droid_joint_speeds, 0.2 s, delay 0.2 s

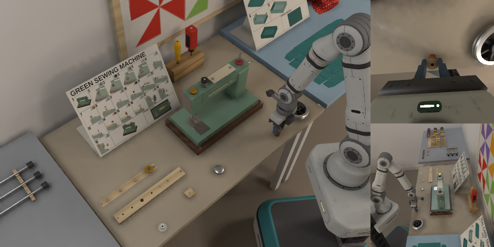R joints 54 21 145 1 15 0, 242 -246 818, 0 1 -100, -81 -58 0, 28. Torso joints 458. Base. Camera 722 653 2079, -6 -61 -79, -100 10 0

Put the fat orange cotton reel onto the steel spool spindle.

[0.00, -0.34, -0.12, -0.01, 0.46, 0.01, 1.00, 0.000, 0.000, 0.000, 0.00]
